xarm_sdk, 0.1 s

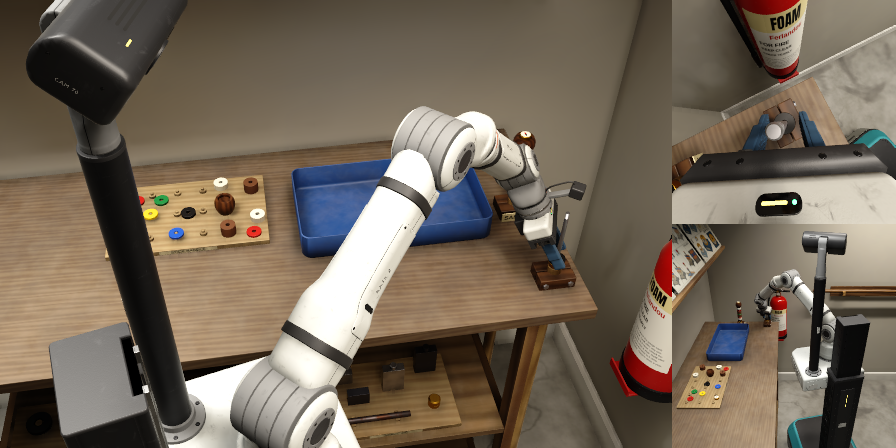R 691 273 70, 40 -27 -87, -57 -82 0, 42. Base. Camera -71 -582 1138, 25 69 -68, 93 -36 -2
arm.set_servo_cartesian([691.4, 273.1, 69.7, -179.8, -29.0, -34.6])
arm.set_gripper_position(325)
base.move(0.0, 0.0, 0.0)

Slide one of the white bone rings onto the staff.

arm.set_servo_cartesian([686.9, 276.9, 74.3, -179.7, -29.0, -34.6])
base.move(0.2, 0.0, 0.0)
